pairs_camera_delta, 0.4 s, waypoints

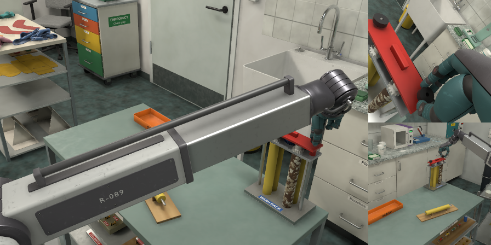R 368 44 1033, -1 87 49, 35 -46 82, 19, tips 15 29 122, 24 63 123, 6 65 123, -8 28 65, -17 31 57. Base. Camera 818, 2 -87 -49

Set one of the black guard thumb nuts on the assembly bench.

position x=+0 y=-3 z=-1 grip=-15 thumb thumb_x=+1 thumb_y=+13 thumb_z=-4 index index_x=-1 index_y=-7 index_z=-2 middle middle_x=+0 middle_y=-7 middle_z=-3 ring ring_x=+0 ring_y=+0 ring_z=-1 little little_x=+1 little_y=+0 little_z=+0 | base forward=+0 left=+0 turn_left=-0.1
